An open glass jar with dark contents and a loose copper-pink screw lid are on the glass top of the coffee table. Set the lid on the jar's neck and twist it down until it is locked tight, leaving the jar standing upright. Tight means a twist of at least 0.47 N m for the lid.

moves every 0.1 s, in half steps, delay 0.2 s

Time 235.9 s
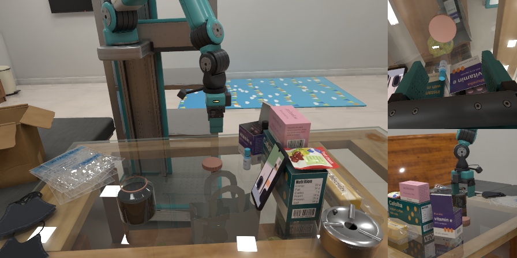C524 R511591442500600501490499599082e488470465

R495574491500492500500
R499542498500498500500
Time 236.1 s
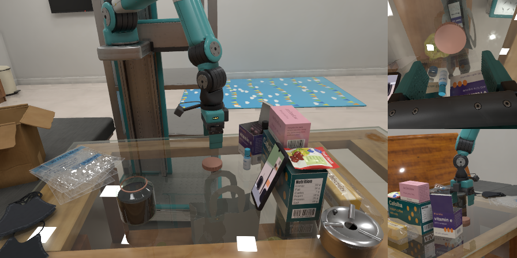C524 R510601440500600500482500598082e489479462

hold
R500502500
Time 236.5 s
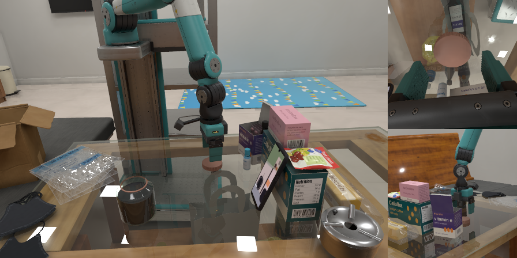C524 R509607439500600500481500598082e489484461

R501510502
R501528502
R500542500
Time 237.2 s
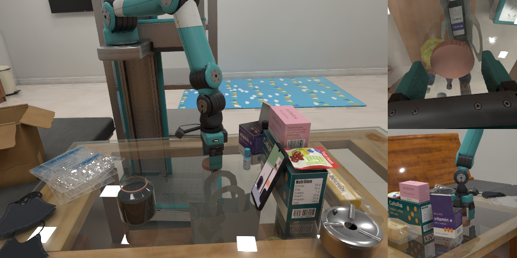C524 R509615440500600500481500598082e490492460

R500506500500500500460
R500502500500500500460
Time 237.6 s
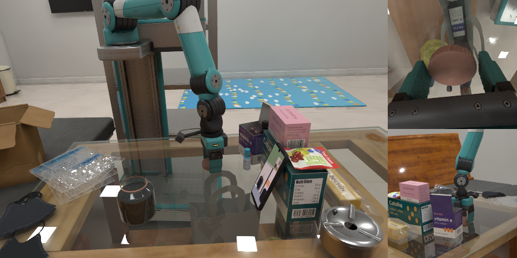C524 R509617440500600500481500598065e490494459

R500500500500500500490
R500486500500500500490
R500462500
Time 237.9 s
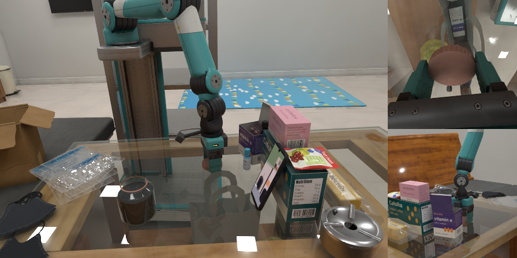C524 R509617440500600500481500598065e490494459

R498428497500496500500
R492400490500492500500
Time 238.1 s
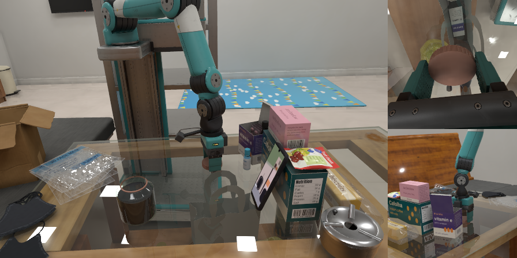C524 R509616439500600500481500598065e490494459

R478392478500488500500
R461396460500482500500
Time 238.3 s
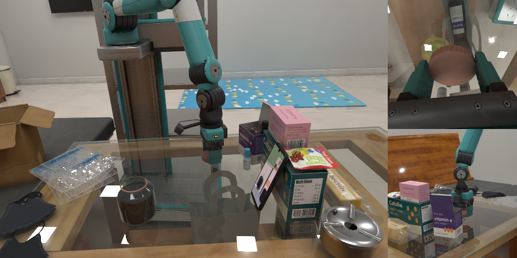C524 R509607439500600500479500598065e490487460

R445420442501476502500
R433440425501474502500
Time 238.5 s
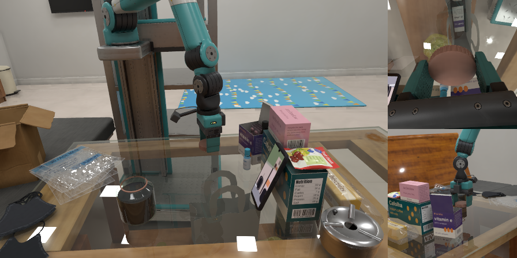C524 R506596436500600500475500597065e486477461

R423458415500474500500
R420472410500474500500
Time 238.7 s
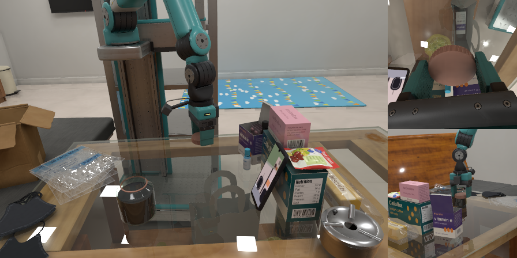C524 R500588430500600500466500594065e481470459

R417484409500474500500
R421490411500474500500
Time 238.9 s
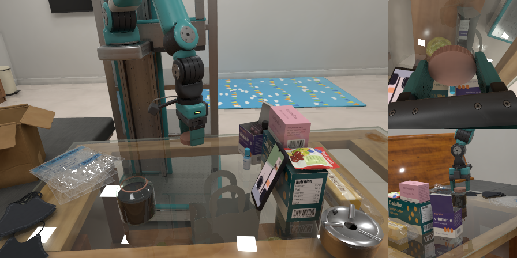C524 R492584421500600500457500590065e474467455

R417494409498476501500
R418498411498476501500
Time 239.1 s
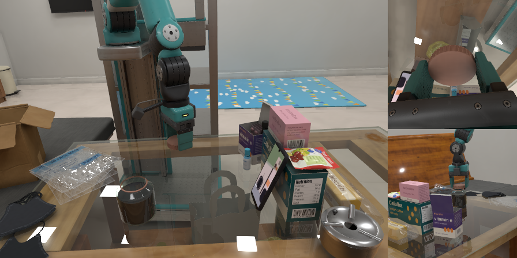C524 R484583412500600501449500586065e467467451

R420502414500478500500
R429508423500480500500
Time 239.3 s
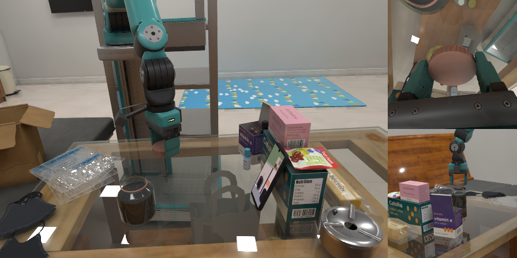C524 R475582403500600500442500581065e460469447

R443512438498486501500
R460514456498490501500
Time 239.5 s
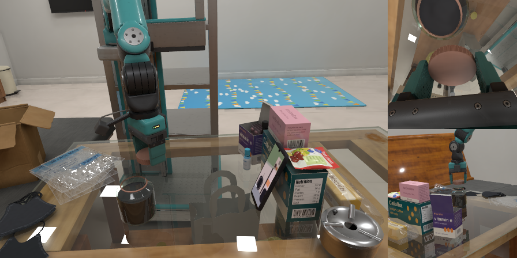C524 R467582394500600501436499576065e454473444

R475512471
R491506489500496500500
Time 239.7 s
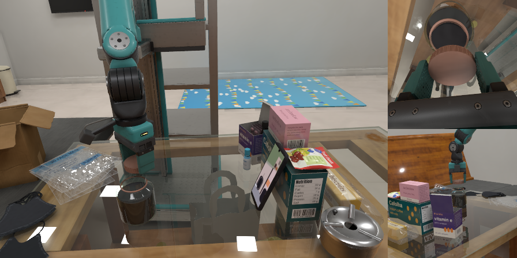C524 R460584387500600500431500573065e449478440

hold
R501500502
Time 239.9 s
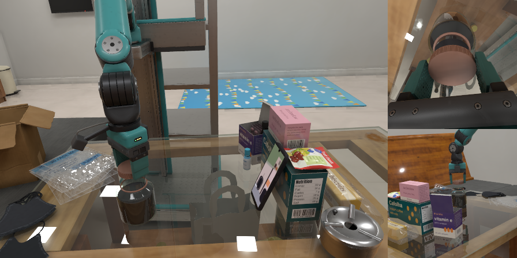C524 R459585386500600500431500572065e448480440

hold
R500506500
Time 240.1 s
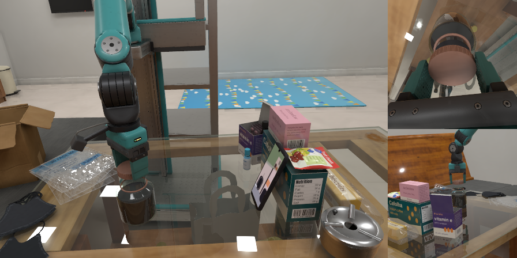C524 R459585386500600500430500572065e448480440

R500518500
R500524500
R500524500
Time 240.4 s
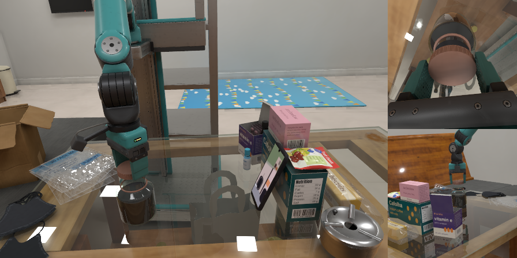C524 R459586386500600500430500572065e448481439

R500520500
R500522500
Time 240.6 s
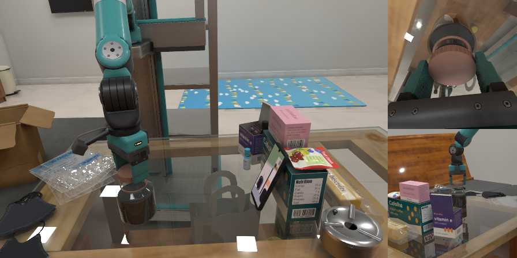C524 R459589386500600500430500572065e448483439

R500518500
R500516500
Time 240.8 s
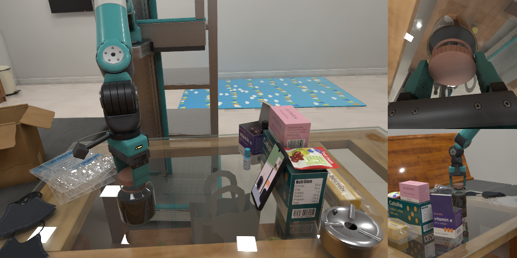C524 R459590386500600500430500572065e448484439

R501516502500510500500
R501520502500522500500
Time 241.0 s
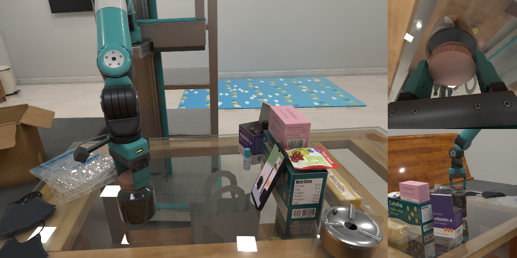C524 R459592386500600500430500572065e448486438

R499522503500552500500
R499522503500586500500
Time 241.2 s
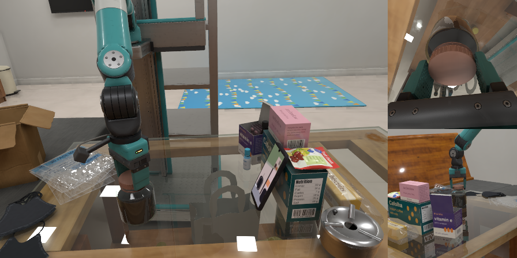C524 R459592386500600500432500573065e448486438

R499522503500608500500
R501522502500618500500
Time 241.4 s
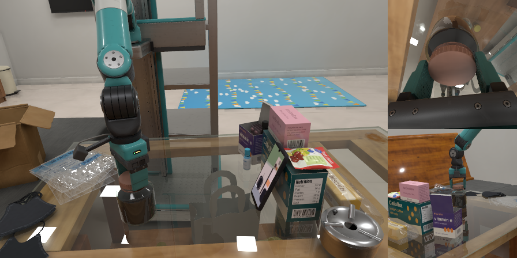C524 R459592386500600500450500586065e448486438

R501522502500618500500
R501522502500618500500
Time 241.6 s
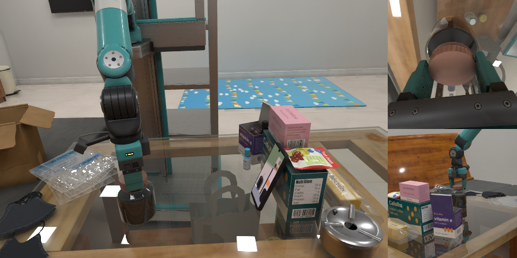C524 R459592386500600500478500598065e448486438

R501522502500616500500
R501522502500616500500
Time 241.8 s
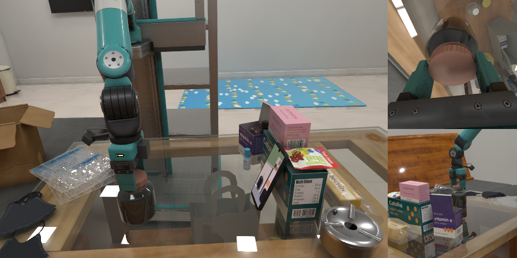C524 R459592386500600500529500596065e448486438

R501522502500616500500
R501520502500620500500
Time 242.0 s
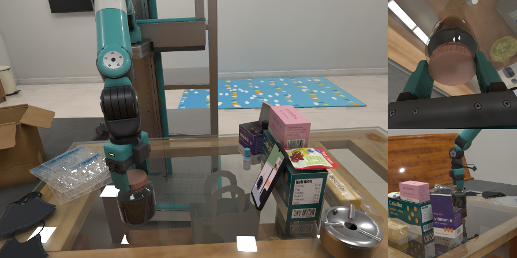C524 R459592386500600500557500582065e448486438

R501520502500616500500
R501520502500618500500
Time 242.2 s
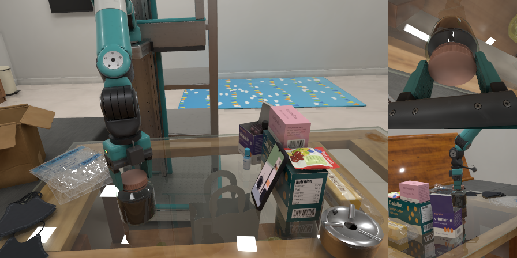C524 R459592386500600500585500553065e448486438

R501520502500620500500
R501520502500618500500
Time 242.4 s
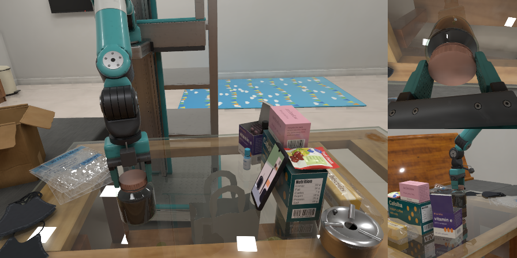C524 R459592386500600500600500505065e448486438

R501520502500618500500
R501520502500618500500
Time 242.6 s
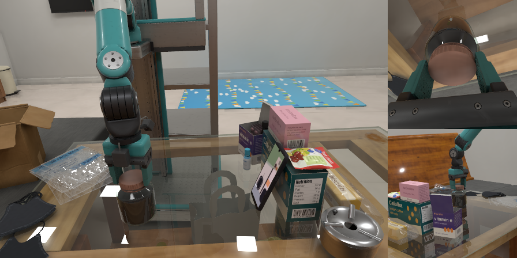C524 R459592386500600500593500464065e448486438

R501518502500618500500
R501518502500620500500
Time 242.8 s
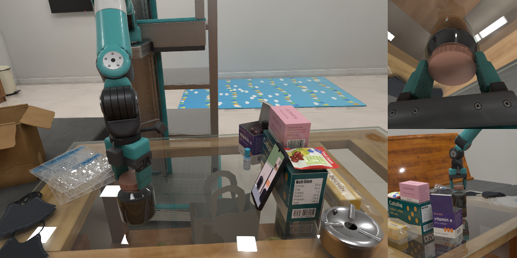C524 R459592386500600500578500438065e448486438

R501518502500618500500
R501518502500616500500
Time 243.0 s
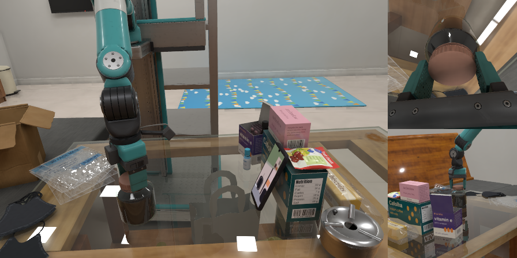C524 R459593386500600500537500407065e448486438

R501520502500600500500
R499524503500570500500
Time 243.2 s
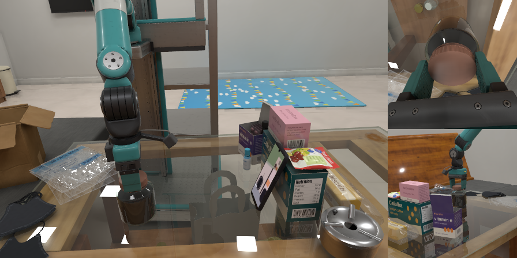C524 R459593386500600500497500400065e448486438

R500526504500540500500
R500526504500518500500
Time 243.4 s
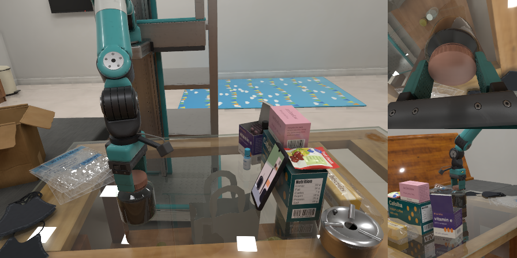C524 R459593386500600500466500406065e448486438

hold
hold
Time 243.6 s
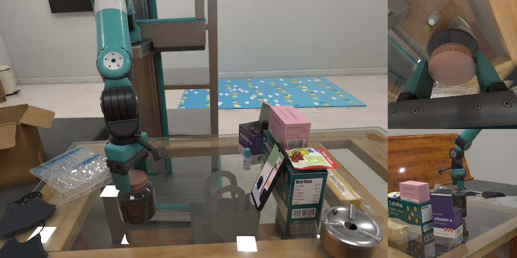C524 R459593386500600500456500410065e448486438

R501514502500502500500
R500504500500500500500
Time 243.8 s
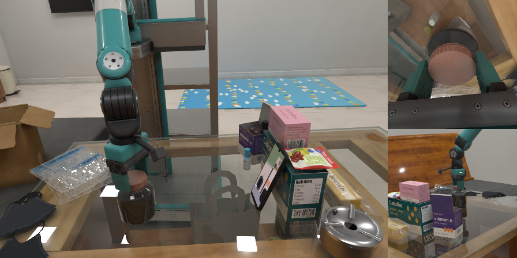C524 R459593386500600500456500410065e448486438

R500502500
R500500500500500500512
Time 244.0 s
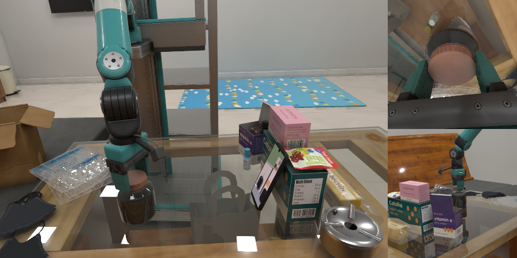C524 R459593386500600500456500410065e448486438

hold
hold
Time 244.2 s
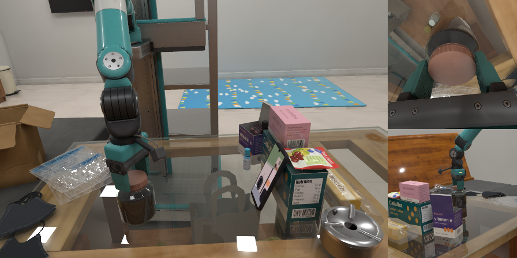C524 R459593386500600500456500410073e448486438

hold
R500498500
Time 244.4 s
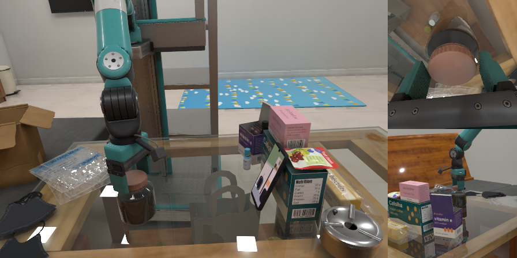C524 R459593386500600500456500410077e448486438

R500484500
R500470500
R500474500
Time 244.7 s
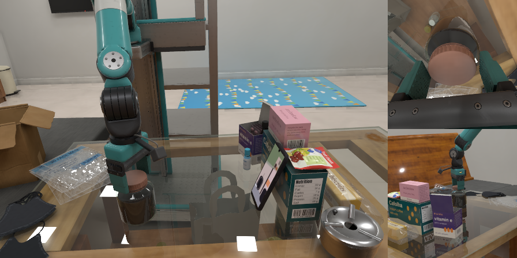C524 R459592386500600500456500410077e448485439

hold
hold
